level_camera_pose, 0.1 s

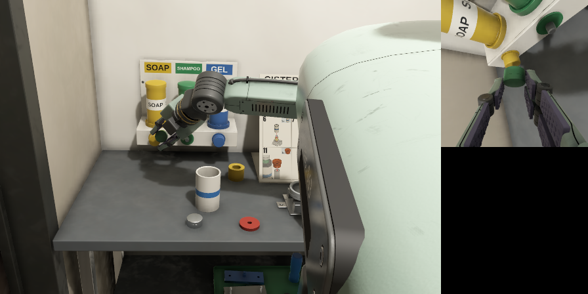R -135 388 916, -50 65 57, 67 71 -23, 31. Camera 518, 2 41 91, 100 -4 0
R466597479450565557567571477031

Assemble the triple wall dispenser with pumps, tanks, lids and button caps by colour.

R470598481456564563575565486019
